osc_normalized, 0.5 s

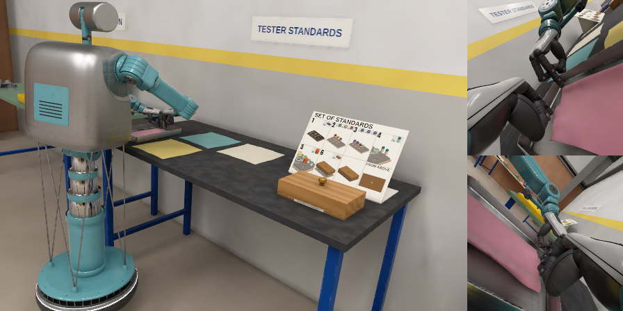R 579 -74 43, 18 29 -94, 37 87 33, 0, tips 21 44 80, 17 48 125, 6 44 75. L 615 -13 26, 20 -38 -90, -43 79 -43, 0, tips 21 -44 80, 17 -48 124, 6 -43 75. Base. Camera -1222 -1170 548, 89 33 -30, 37 -93 8

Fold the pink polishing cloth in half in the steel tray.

[0.002, 0.013, -0.044, 0.000, 0.000, 0.000, 1.00, 0.000, 0.000, 0.000, 0.000, 0.000, 0.000, 0.000, 0.000, 0.000, -0.006, 0.004, -0.051, 0.000, 0.000, 0.000, 1.00, 0.000, 0.000, 0.000, 0.000, 0.000, 0.000, 0.000, 0.000, 0.000, 0.000, 0.000, 0.000]
